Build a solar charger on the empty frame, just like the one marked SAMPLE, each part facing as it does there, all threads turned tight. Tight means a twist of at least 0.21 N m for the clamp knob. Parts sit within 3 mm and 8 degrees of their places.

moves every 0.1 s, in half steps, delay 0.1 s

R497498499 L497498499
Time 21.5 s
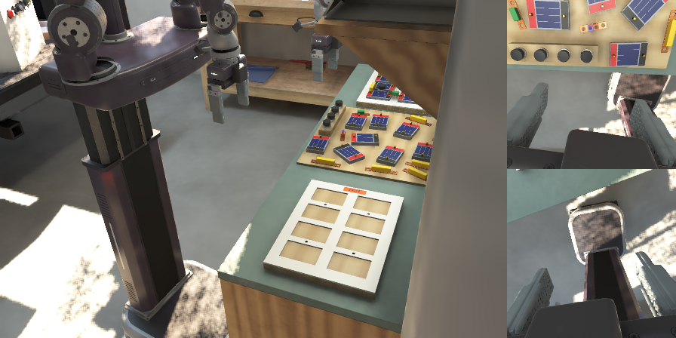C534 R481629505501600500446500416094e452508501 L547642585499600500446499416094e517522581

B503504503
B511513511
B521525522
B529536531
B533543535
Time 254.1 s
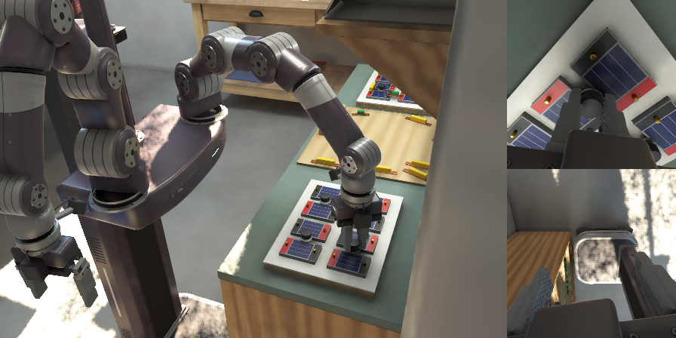C534 R406659392500600500403500524094e416545431 L545685442499600500400499493024e507588484

L498502501501624497500
L498502501499624498500
L498502501499626498500
L497502504499626498500
L497502504499624498500
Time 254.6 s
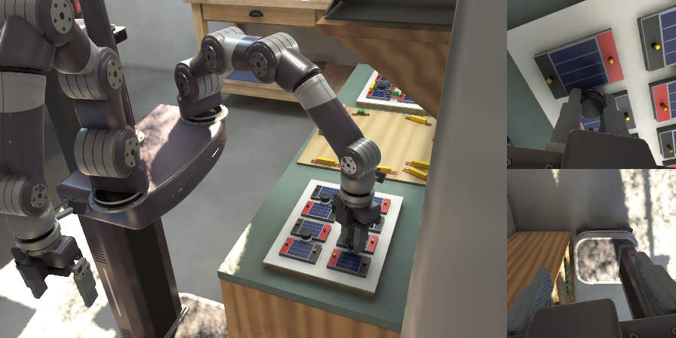C534 R406659392500600500403500524094e416545431 L545685443499600500450499587024e507588484

L497502504499624498500
L497502504499622498500
L497502504499604498500
L497502504499578498500
L497502504500544500500
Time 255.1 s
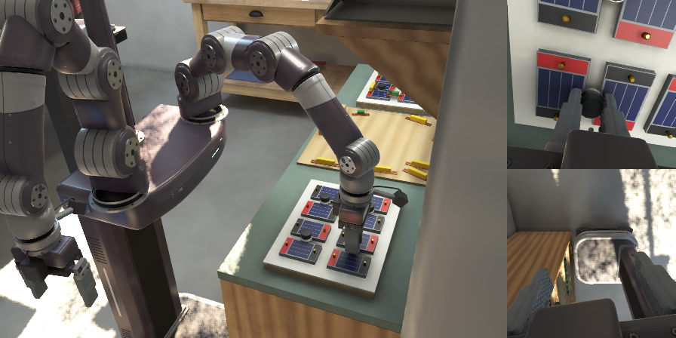C534 R407659392500600500403500524094e416545431 L545685443500600500546500589024e507588484

hold
hold
hold
L499498503500500500500
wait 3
L499500503500474500510
L499502503498442501500
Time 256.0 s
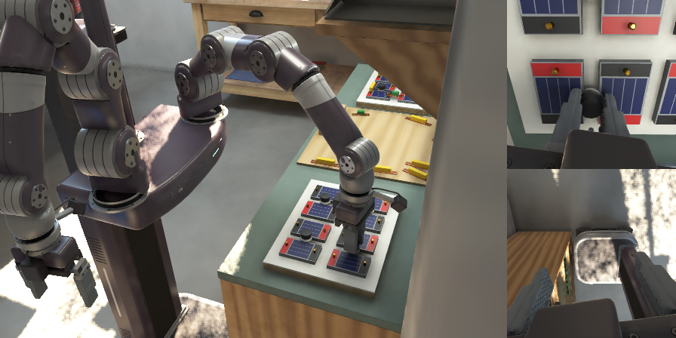C534 R407659392500600500403500524094e416545431 L545685443500600500557500582024e507587485

L499502503498410501500
L499498503498390501500
L498498501500380500500
L499498503500376500500
L499498503498376501500
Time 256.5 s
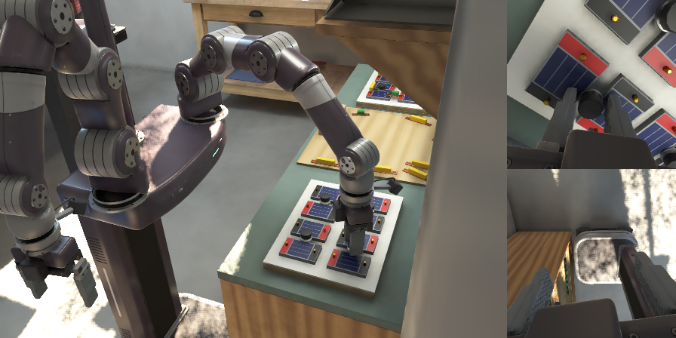C534 R407659392500600500403500524094e416545431 L545686443500600500492500600034e507588484

L499496503498376501500
L499498503499376503500
L501498502499376503500
L501498502500376500500
L499498503500376500500
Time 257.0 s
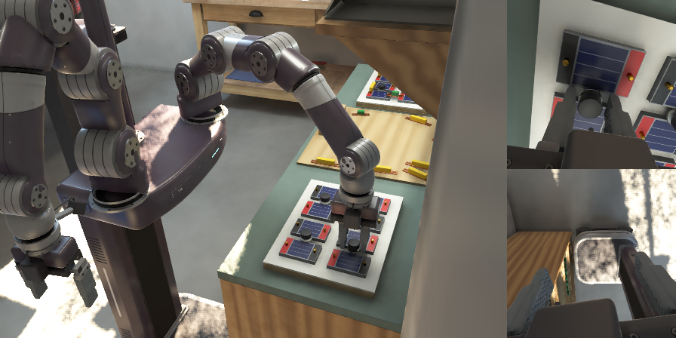C534 R406659392500600500403500524094e416545431 L545686443500600500403500525034e507588485

L499498503498376501500
L499498503498376501500
L499498503498376501500
L498498501498376501500
L499498503498376501500
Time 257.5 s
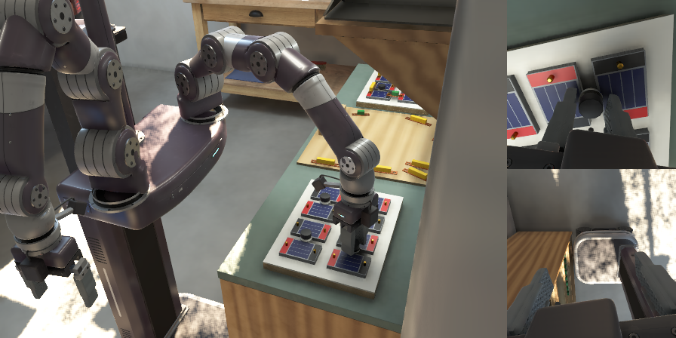C534 R407659392500600500403500524094e416545431 L545686443500600500435500424034e507588484

L499498503498378501500
L499498503498378501500
L499498503498376501500
L499498503498376501500
L499498503498376501500
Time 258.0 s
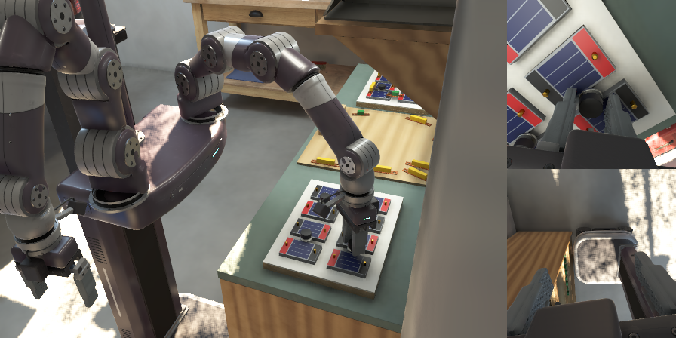C534 R407659392500600500403500524094e416545431 L545686443500600500540500408034e507588484

L499498503498376501500
L499498503500376500500
L499498503500376500500
L498498501498380501500
L499498503498400501500
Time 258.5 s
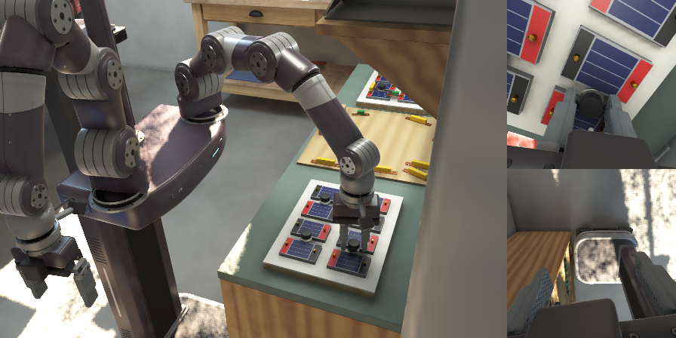C534 R407659392500600500403500524094e416545431 L545686443500600500600500496034e507588484

L499498503500428500478
L499498503500482500500
L499498503500536500500
L499498503500580500500
L499498503500604500500
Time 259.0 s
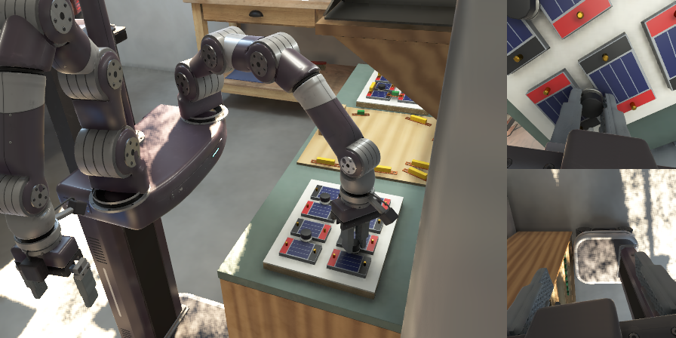C534 R407659392500600500403500524094e416545431 L546686443500600500594500535024e507588484

L499498503500614500500
L499498503500616500500
L499498503499616498500
L499498503501616497500
L499498503501614497500
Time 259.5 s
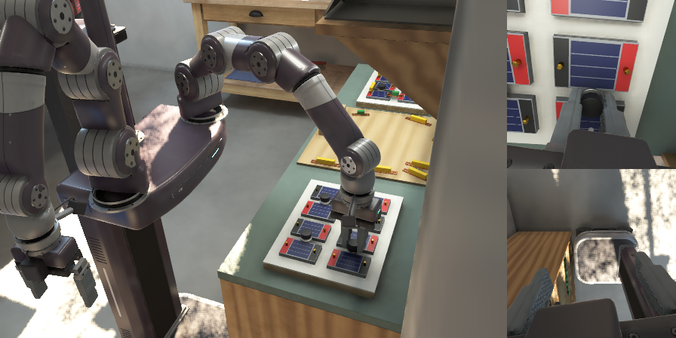C534 R407659392500600500403500524094e416545431 L545686443500600500580500440024e507588485

L499498503499614498500
L499498503500616500500
L499498503501616497500
L499498503499616498500
L499498503500616500500
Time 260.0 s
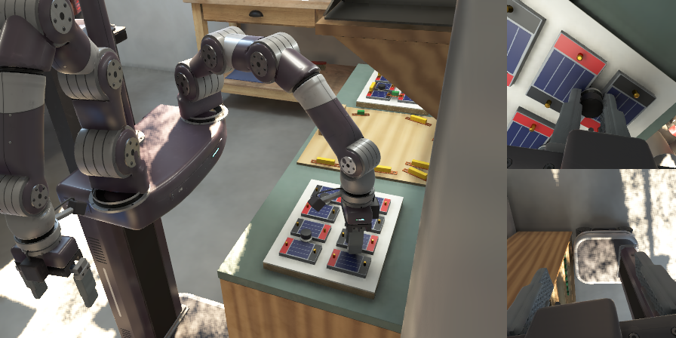C534 R407659392500600500403500524094e416545431 L545686443500600500489500401024e507588484

L499498503502614499500
L499498503502614499500
L499498503502616499500
L499498503501616497500
L499498503501614497500
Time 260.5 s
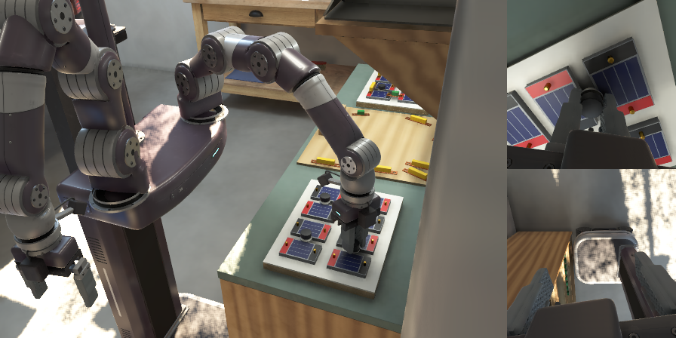C534 R407659392500600500403500524094e416545431 L545686443499600500409499459024e507588485

L498498501501614497500
L498498501501616497500
L498498501501616497500
L498498501499616498500
L498498501499616498500
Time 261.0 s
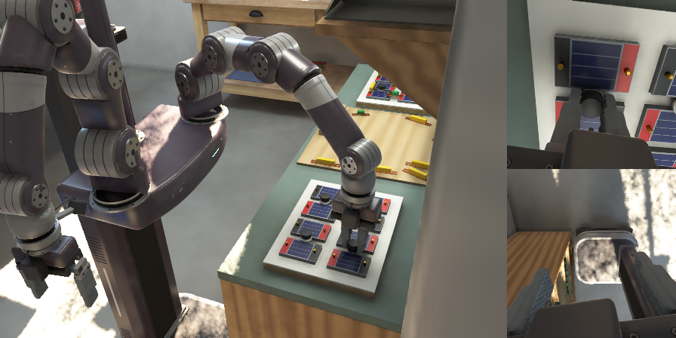C534 R407659392500600500403500524094e416545431 L546686443499600500418499558024e507588484

L498498501499616498500
L498498501499614498500
L498498501499614498500
L498498501499612498500
L498498501499596498500
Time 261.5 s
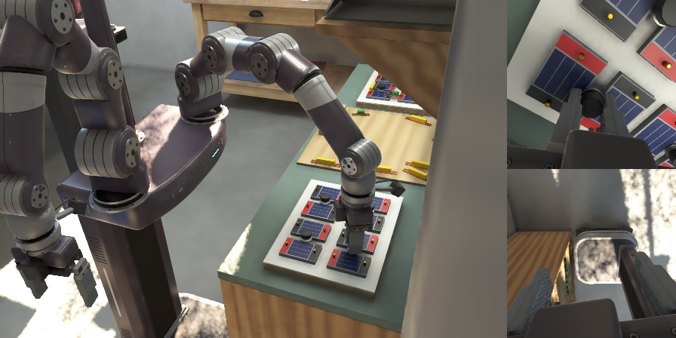C534 R407659392500600500403500524094e416545431 L546686443500600501508499600024e507588484

L499498503497572499500
L499498503497540499500
hold
hold
L499498503500500500500
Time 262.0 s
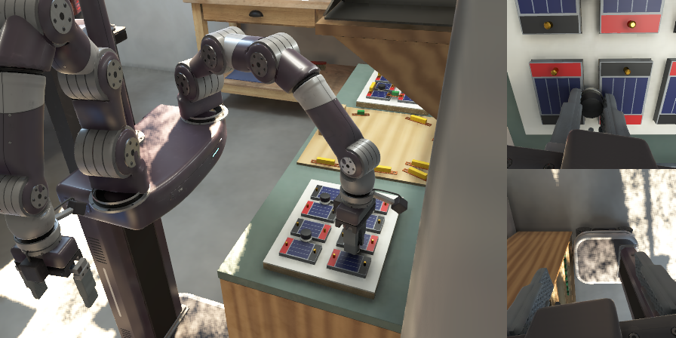C534 R406659392500600500403500524094e416545431 L546686443500600500558500581024e507588484

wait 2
L499498503498474501510
L499498503498446501500
L499498503500416500500
L498498501500398500500
L498498501500388500500
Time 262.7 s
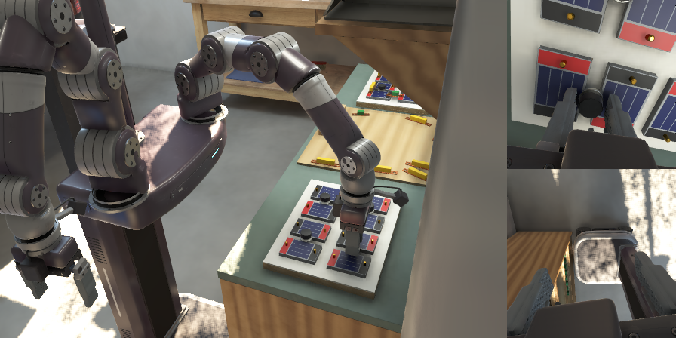C534 R407659392500600500403500524094e416545431 L546686443500600500527500596034e507588484

L499498503498384501500
L499498503498384501500
L499498503500384500500
L499498503500386500500
L499498503498386501500
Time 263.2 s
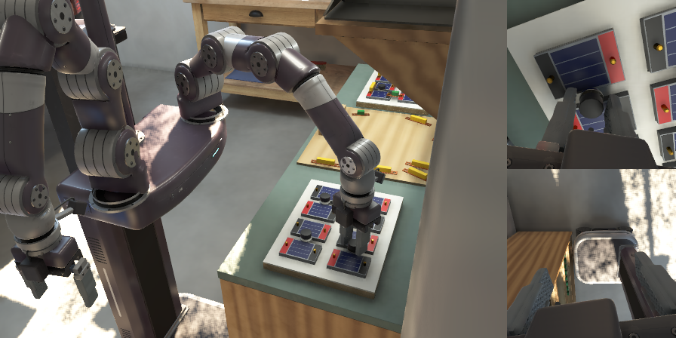C534 R407659392500600500403500524094e416545431 L546686443500600500431500573034e507588484

L497498504498386501500
L499498503498384501500
L499498503500384500500
L499498503500384500500
L499498503498386501500
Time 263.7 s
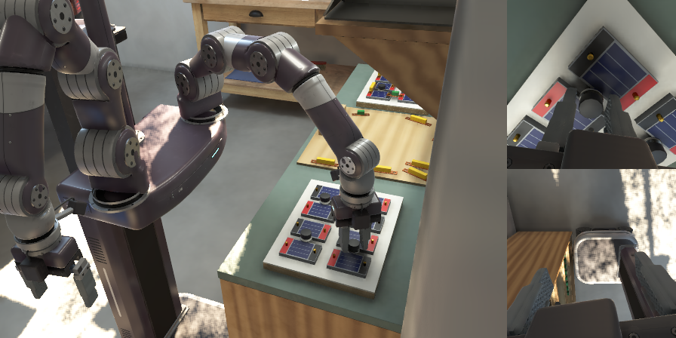C534 R407659392500600500403500524094e416545431 L545686443500600500403500478034e507588484

L499498503498386501500
L499498503498384501500
L499498503498384501500
L499498503498386501500
L499498503498386501500
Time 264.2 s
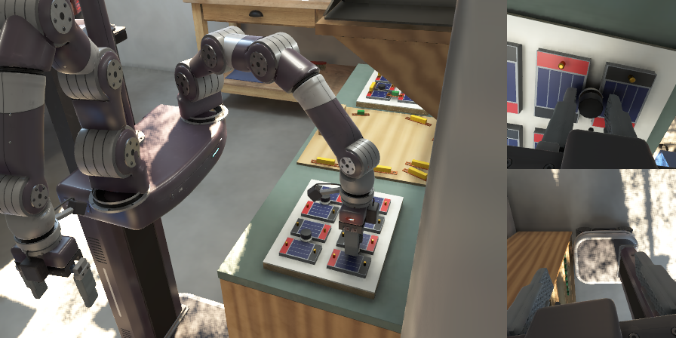C534 R407659392500600500403500524094e416545431 L545686443500600500470500405034e507588484

L499498503498384501500
L499498503498384501500
L499498503498384501500
L499498503500386500500
L499498503500386500500
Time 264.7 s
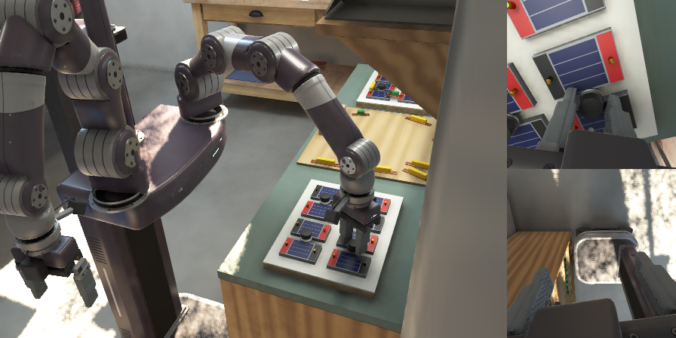C534 R407659392500600500403500524094e416545431 L545686443500600500567500426034e507588485

L498498501498384501500
L499498503498384501500
L499498503498388501500
L499498503500406500500
L499498503500434500478
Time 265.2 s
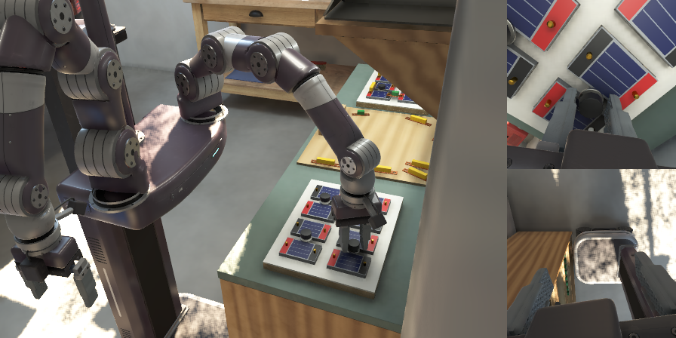C534 R407659392500600500403500524094e416545431 L546686443500600500598500520034e507588484

L499498503500486500500
L499498503500538500500
L499500503500580500500
L499500503499604498500
L499500503499614498500
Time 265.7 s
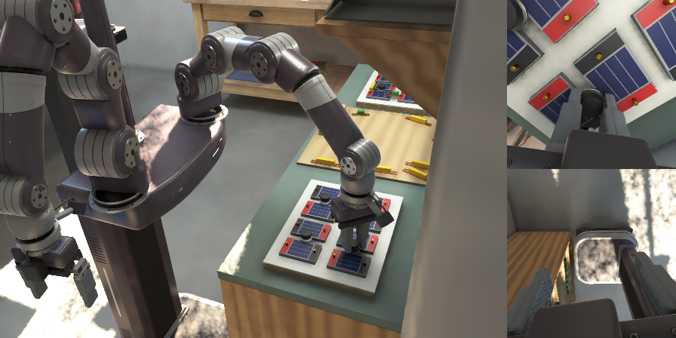C534 R406659392500600500403500524094e416545431 L545686443500600500598500519024e507588484

L499500503502616499500
L499500503502614499500
L499500503501614497500
L499500503499616498500
L499500503500616500500
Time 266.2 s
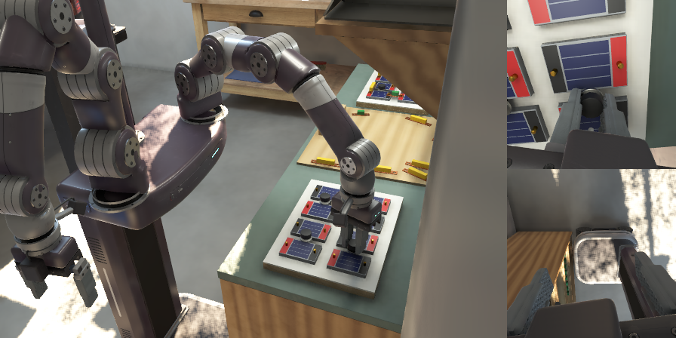C534 R406659392500600500403500524094e416545431 L545686443500600500567500426024e507588484

L499500503500616500500
L499500503499614498500
L499500503499614498500
L499500503501616497500
L499500503501616497500
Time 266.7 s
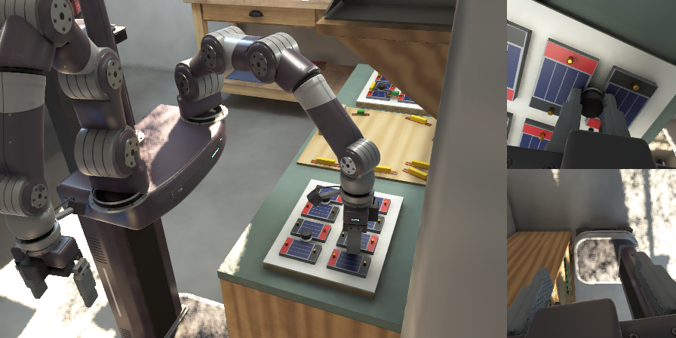C534 R406659392500600500403500524094e416545431 L545686443500600500470500405024e507588485

L499500503502616499500
L499500503502616499500
L499500503501614497500
L498500501501614497500
L498500501501616497500
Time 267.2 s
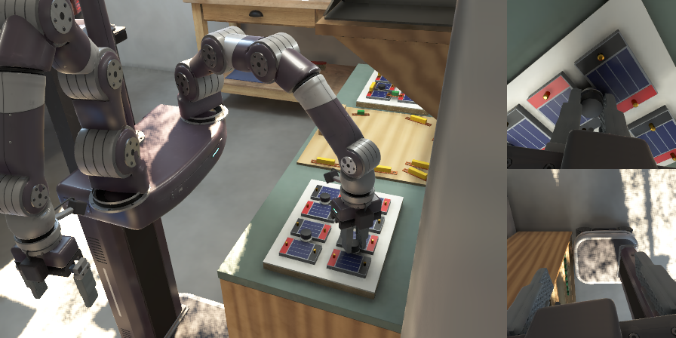C534 R407659392500600500403500524094e416545431 L545686443500600500402499478024e507588485

L498500501501616497500
L498500501501616497500
L498500501501614497500
L498500501499614498500
L498500501499616498500
